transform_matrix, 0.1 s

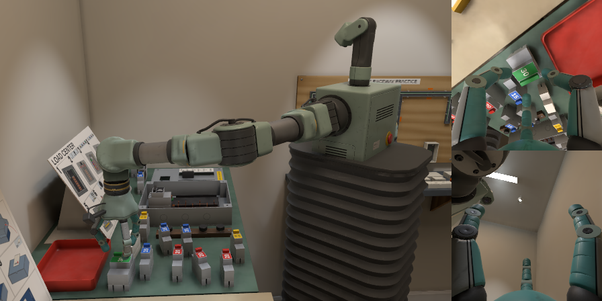R 205 -202 345, -1 15 99, 90 -43 7, 142, tips 0 -82 147, 71 41 147, -71 41 147. L 283 743 97, 1 1 -100, 75 66 1, 57, tips 0 36 146, 32 -18 146, -31 -18 146. Base. Camera -471 1224 604, 63 -73 -29, -76 -65 1
right matrix: -0.438 0.899 -0.009 0.205 -0.889 -0.431 0.154 -0.202 0.134 0.075 0.988 0.345; gripper: 0.142; thumb: 0.000 -0.082 0.147; index: 0.071 0.041 0.147; middle: -0.071 0.041 0.147
left matrix: -0.659 0.752 0.007 0.283 0.752 0.659 0.005 0.743 -0.001 0.009 -1.000 0.097; gripper: 0.057; thumb: 0.000 0.036 0.146; index: 0.032 -0.018 0.146; middle: -0.031 -0.018 0.146
base: 0.000 0.000 0.000

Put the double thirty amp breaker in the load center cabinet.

right matrix: -0.438 0.899 -0.009 0.205 -0.889 -0.432 0.153 -0.202 0.134 0.075 0.988 0.345
left matrix: -0.659 0.752 0.004 0.282 0.752 0.659 -0.004 0.743 -0.006 0.000 -1.000 0.081; thumb: 0.000 0.037 0.146; middle: -0.032 -0.018 0.146
